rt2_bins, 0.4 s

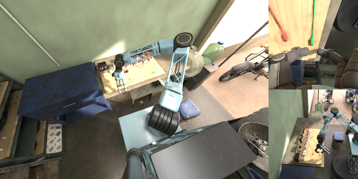R 570 162 79, -5 21 -98, -99 -14 2, 20, tips 0 -23 158, 30 124 157, 0 21 160, -30 125 157. Camera 4 181 853, 49 -17 -86, -33 -94 0

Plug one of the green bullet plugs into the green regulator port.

0 128 130 94 171 134 125 221 128 128 128 128 128 128 128 128 128 128 128 128
